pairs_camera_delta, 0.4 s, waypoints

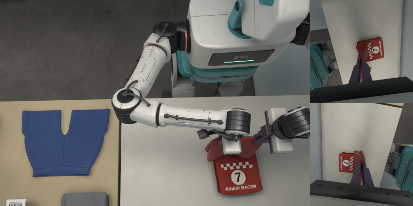R 231 127 956, 8 29 95, -3 -95 30, 8. L 355 124 956, -6 30 95, 3 96 -29, 7. Base. Camera 1246, -1 -29 -96

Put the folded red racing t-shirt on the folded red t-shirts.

R: position x=+2 y=-3 z=+1 rotation rx=+1.5 ry=-0.2 rz=-0.5 grip=-3 | L: position x=+2 y=-4 z=+1 rotation rx=+1.5 ry=-0.1 rz=-0.5 grip=-3 | base forward=+0 left=+0 turn_left=+0.0
